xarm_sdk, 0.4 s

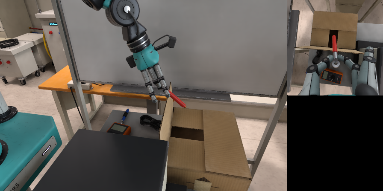R 436 303 993, 42 6 -90, 15 -99 0, 8, tips 0 -11 121, 19 75 118, 0 11 122, -19 75 118. Camera 509 -192 1270, -21 82 -53, 97 23 -4
arm.set_servo_cartesian([435.8, 302.9, 993.1, 179.9, -25.4, 8.8])
arm.set_gripper_position(61)
arm.move_thumb(0.0, -11.1, 120.9)
arm.move_index(19.3, 74.7, 117.7)
arm.move_middle(0.0, 11.4, 122.3)
arm.move_ring(-19.3, 74.7, 117.7)

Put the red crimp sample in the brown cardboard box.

arm.set_servo_cartesian([474.3, 306.2, 957.6, 179.7, -24.4, 7.3])
arm.set_gripper_position(0)
arm.move_thumb(0.0, 8.0, 110.9)
arm.move_index(19.3, 75.0, 117.7)
arm.move_middle(0.0, -18.1, 103.9)
arm.move_ring(-19.3, 74.9, 117.7)
